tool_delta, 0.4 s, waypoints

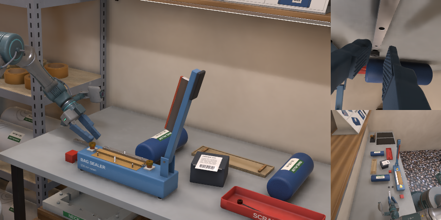R -240 807 1876, 70 63 -32, 53 -17 83, 22. Base. Camera 854, 1 34 94, 100 -4 0

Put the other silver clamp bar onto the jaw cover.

R520493517500500500500 B500500500
